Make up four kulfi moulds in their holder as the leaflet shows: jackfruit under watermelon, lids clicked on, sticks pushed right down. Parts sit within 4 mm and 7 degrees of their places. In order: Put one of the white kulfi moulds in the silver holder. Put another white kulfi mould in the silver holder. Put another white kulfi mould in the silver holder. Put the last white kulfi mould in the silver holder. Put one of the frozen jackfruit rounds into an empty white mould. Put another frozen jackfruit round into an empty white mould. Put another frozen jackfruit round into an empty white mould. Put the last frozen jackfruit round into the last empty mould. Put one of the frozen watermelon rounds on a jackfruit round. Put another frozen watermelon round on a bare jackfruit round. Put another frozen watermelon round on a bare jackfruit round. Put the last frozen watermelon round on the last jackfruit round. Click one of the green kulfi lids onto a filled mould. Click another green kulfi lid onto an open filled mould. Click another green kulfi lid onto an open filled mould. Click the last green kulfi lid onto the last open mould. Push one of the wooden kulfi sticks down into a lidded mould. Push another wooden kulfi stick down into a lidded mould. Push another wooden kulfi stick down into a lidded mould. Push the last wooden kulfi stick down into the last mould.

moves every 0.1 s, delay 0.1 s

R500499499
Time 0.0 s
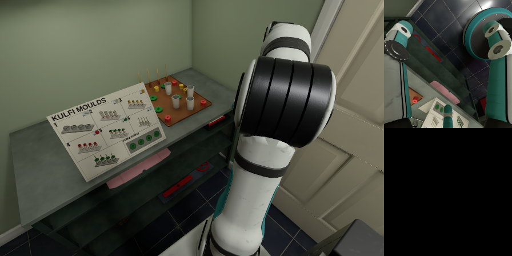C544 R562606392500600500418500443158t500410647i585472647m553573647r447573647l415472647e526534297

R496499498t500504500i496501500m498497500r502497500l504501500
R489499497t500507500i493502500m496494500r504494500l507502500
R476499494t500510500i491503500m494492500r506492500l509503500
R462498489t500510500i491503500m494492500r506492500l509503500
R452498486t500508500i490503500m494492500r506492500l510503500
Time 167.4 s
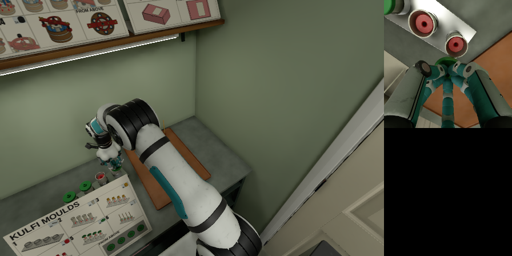C544 R397693384500600499589500545010t500486646i513496646m508511645r492510646l487496646e463575328

R458502483500498501500
R470502488500498501500
R482500493
R492499497
R499499499
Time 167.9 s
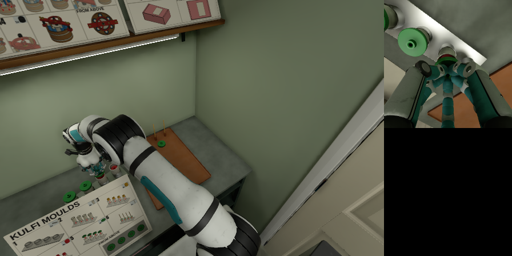C544 R382694378499600499588501547010t500486646i513496646m508511645r492510646l487496646e456583326

hold
hold
R502505499
R502511499500500499500
R501512499
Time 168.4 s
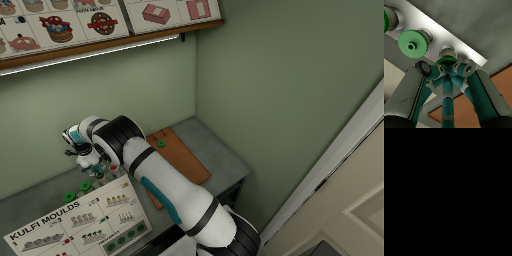C544 R382697378500600499588500547010t500486646i513496646m508511645r492510646l487496646e455585326

R501510499i493500496m498498499l505500497
R502509499
R502508500
hold
hold
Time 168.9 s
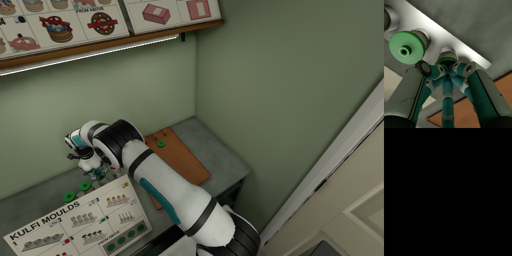C544 R382701378500600499588500547010t500486646i512495646m508511646r492510646l487495646e454587327

hold
R501503499
R501505499
R501507500
R501510500
R502512499
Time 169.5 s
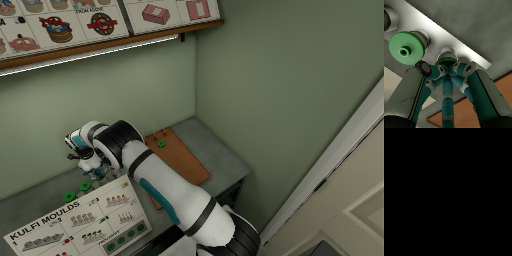C543 R381702378500600499588500547010t500487646i512495646m508511646r492510646l487495646e453588327

R501513499t500503499i495502498m497496498l505502498
hold
hold
R502510500
R502506500
R502503500
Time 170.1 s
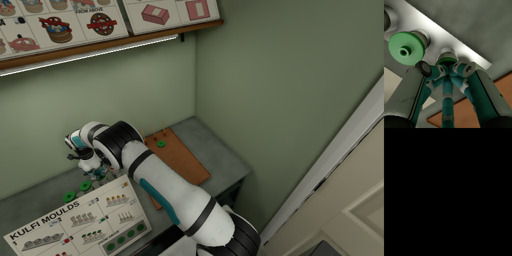C543 R381702379500600500588500547010t500487646i512496646m508511646r492511646l487496646e452589328

R502500499
R502499499
hold
hold
R501498500
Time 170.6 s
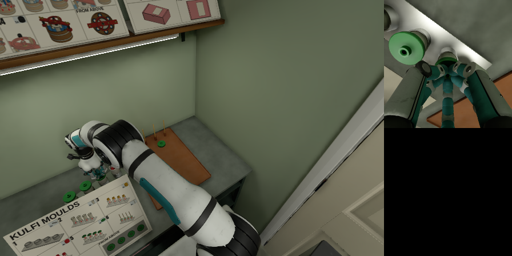C544 R382702378500600499588500547010t500487646i512496646m508510646r492510646l487496646e454588327

R501497500t500502499i496501498m498498498r503497498l504501498
Rt500501499i499500499m499499499r501499499l501500499
Rt500499500i501500500m500501500r500500499l499500500
Rr499500500
Rt500499500m501501500r499501500l499500500
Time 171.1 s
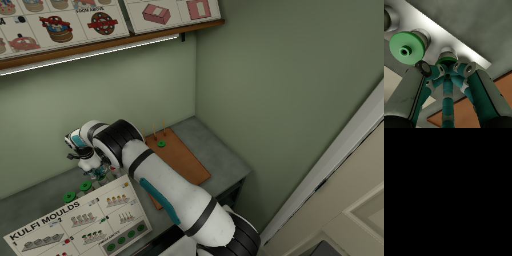C544 R382701378500600499588500547012t500485646i514496646m508511646r492511646l486495646e454587327

Rt500499500i501499500m501501500
Rt500497500i503499500m502502500r498503500l497499500
Rt500495500i505498500m503504500r497504500l496498500
hold
hold
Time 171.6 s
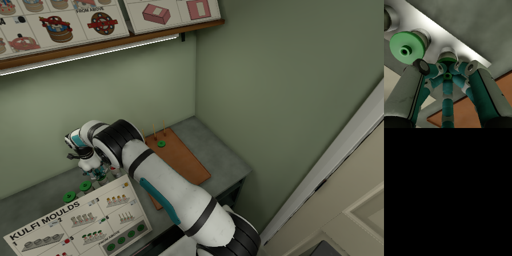C544 R382701378500600499588500547020t500481646i517495646m511514646r489514646l483494646e454587327

R502498499r499502500
R502493499
R502487500
R504487503
R509490507500501499500
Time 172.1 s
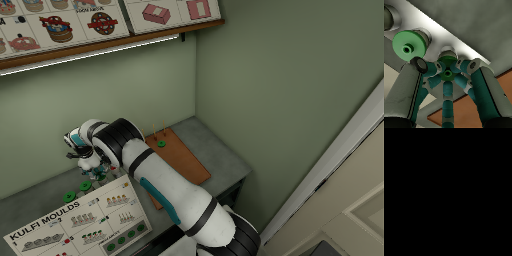C544 R382698378500600499588500547024t500480646i519494646m512516646r488516646l481494646e455585326

R518494517500502499500
R527496527500504500500
R534497534500505501500
R537498538500506501500
R539499539501506500500
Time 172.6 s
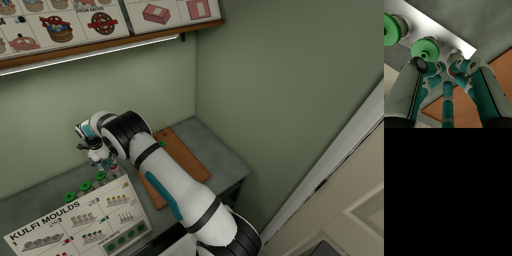C544 R394696391500600499591500541024t500480646i519494646m512516646r488517646l481494646e462582333

R539500539501506500500
R539499538500506500500
R539499538500506500500
R538499539500506500500
R538499539500506500500
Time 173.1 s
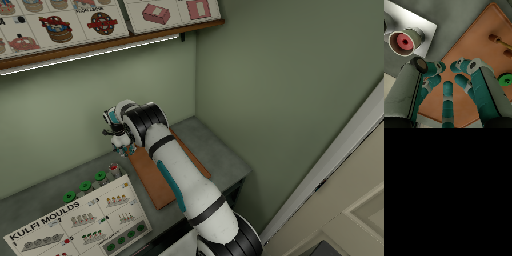C544 R413696410500600499595500531024t500480646i519494646m512516646r488517646l481494646e470584341

R539499539501506500500
R539499539501506500500
R538498539501506500500
R538499538500506500500
R537500537500506500500
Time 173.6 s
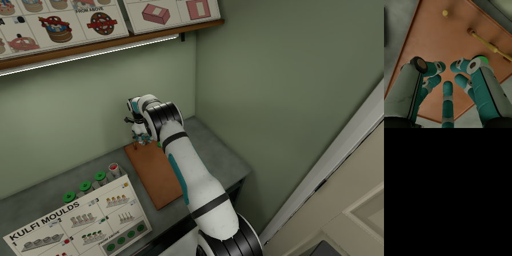C544 R435696434500600500598500519024t500480646i519494646m512516646r488517646l481494646e481593353

R535503535501505500500
R526507525501504500500
R516512515
R507522506
R503530501
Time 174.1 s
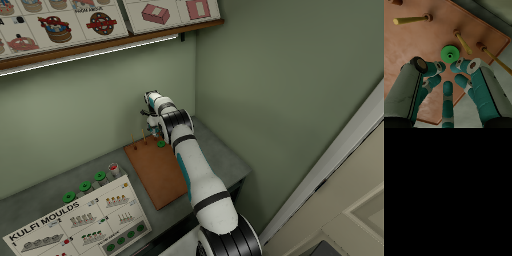C544 R449700449499600500599501512024t500480646i519494646m512516646r488517646l481494646e487606359

R500527499
R500518499
R500508499500501500500
hold
R501499499
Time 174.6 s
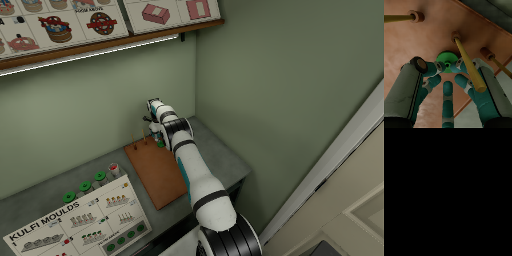C544 R449711449500600500599500512024t500480646i519494646m512516646r488517646l481494646e486614360

hold
hold
R501503498
R501507498
R501514498
R501518498501500499500
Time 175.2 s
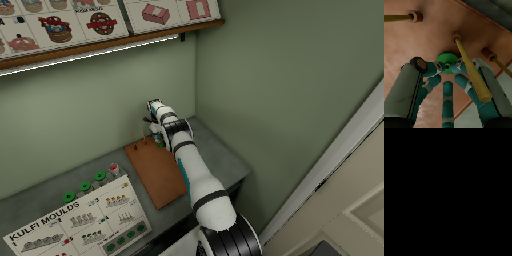C544 R449713448500600500599500511024t500480646i519494646m512516646r488517646l481494646e486615360

R502516498
R501509498
R501504499
hold
hold
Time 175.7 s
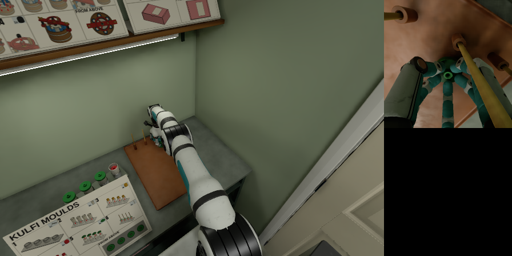C544 R449720448501600500599499511024t500480646i519494646m512516646r488517646l481494646e486620360

Rt500501500i499500500r501499500l501501500
Rt500505500i496501500m498497500r503497500l504502500
Rt500508500m495494500r505494500l507503500
Rt500504500i495502500m496495501r503496500l504501500
Rt500505500i495502500r503496500l505501500
Ri495502500m498497500r503496500l504501500
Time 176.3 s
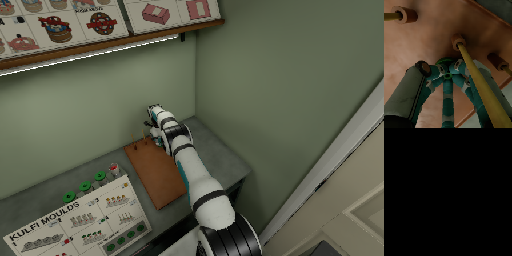C544 R449720448501600500599499511013t500486646i515495647m509512647r491513647l486496647e486620360

Rt500502499i498501498m498497498r502497498l503501498
Rt500504497i495502496m495494496r504494496l506502496
hold
Rm496495496r503496497
Ri496501498
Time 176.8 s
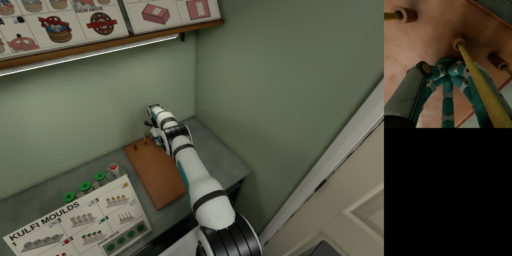C544 R449720448501600500599499511010t500487646i513496646m508510647r492511647l487496646e486620360

hold
hold
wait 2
R501498498
hold
hold
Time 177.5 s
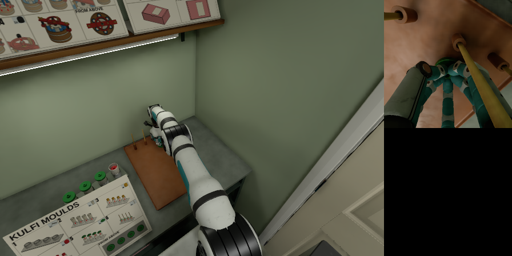C544 R449720448501600500599499511010t500487646i513496646m508510646r492511646l487496646e486620360

R500499499
hold
R501498499
R501491499
R501484498
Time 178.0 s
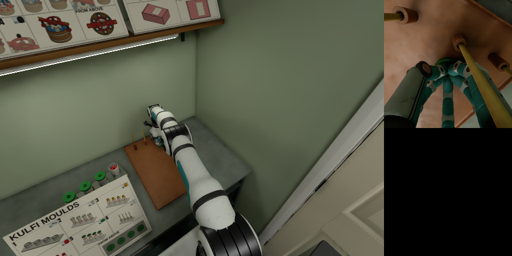C544 R449720448501600500599499511010t500487646i513496646m508510646r492511646l487496646e486619360

R500475494500499501500
R500470488
R498468478500498500500
R497471468499497499500m497496498
R493471461499496500500
